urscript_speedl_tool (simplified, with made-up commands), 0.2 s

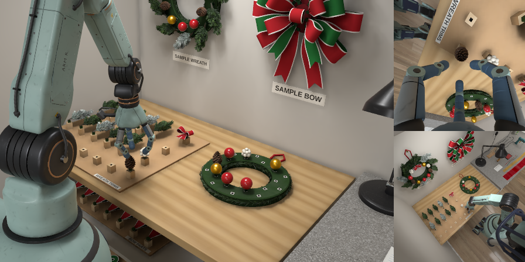R -172 578 1055, 7 100 0, 61 -4 79, 47, tips 0 -31 146, 27 16 147, -27 16 146. Base. Camera 690, 1 43 90, 100 -3 0

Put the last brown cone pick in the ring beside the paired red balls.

speedl(in_tool([0.058, -0.025, 0.005, 0.01, -0.04, -0.07]), a=5)
rq_move(170)
set_thumb([0.000, 0.000, 0.000])
set_index([0.000, 0.000, 0.000])
set_middle([0.000, 0.000, 0.000])
set_base([0.000, 0.000, 0.00])
